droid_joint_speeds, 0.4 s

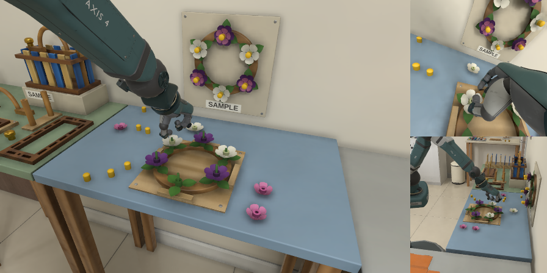R joints 26 21 112 7 21, 581 -225 56, 16 17 -97, 73 -68 0, 8, tips 18 30 106, 18 64 108, 7 44 73. Torso joints 487. Base. Camera -1 -280 407, 85 -4 -52, -4 -100 2

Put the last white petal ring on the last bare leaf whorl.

[0.02, 0.53, -0.67, 0.04, 0.40, 0.91, 0.000, 0.000, 0.000, 0.000, 0.000, 0.000, 0.000, 0.000, 0.000, 0.000, 0.000, 0.000, 0.000]
